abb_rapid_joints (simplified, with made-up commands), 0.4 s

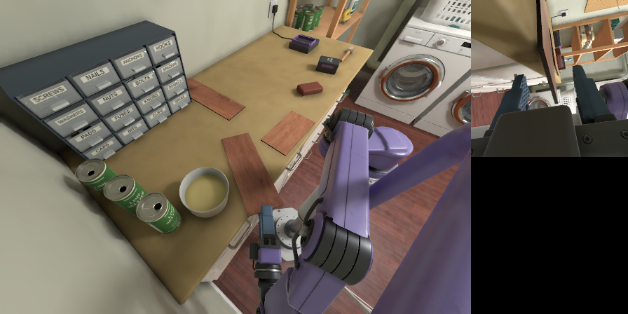R joints -50 -61 76 85 -27 107 82, 98 328 2, 73 -68 0, 0 0 100, 54. Camera 35 493 501, 44 -38 -82, -65 -76 0
MoveAbsJ [-49.9,-61.5,76.3,84.9,-26.7,106.8,81.7], v10, fine, tool0;
g_MoveTo 53.9;

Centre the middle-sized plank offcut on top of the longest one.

MoveAbsJ [-47.8,-62.7,75.2,88.6,-27.3,104.3,82.7], v50, fine, tool0;
g_MoveTo 29.9;
